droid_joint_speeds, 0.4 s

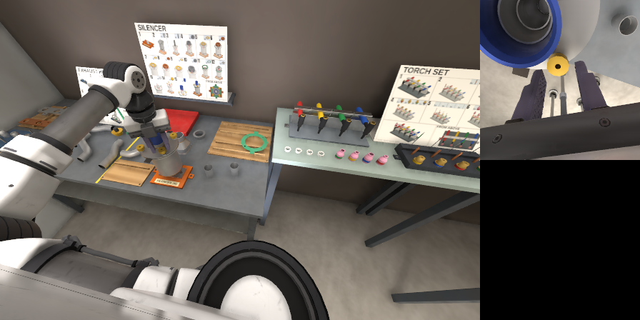R joints -97 102 78 100 76 99 142, 584 356 224, 0 0 -100, 55 -83 0, 35. Torso joints 560. Base. Head 11 49. Camera 247 15 609, 65 13 -75, 20 -98 0

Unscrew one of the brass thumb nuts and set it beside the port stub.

[0.02, -0.09, -0.01, -0.01, 0.09, 0.03, 0.85, 1.00, 0.000, 0.000, 0.000, 0.000, 0.00, 0.00]
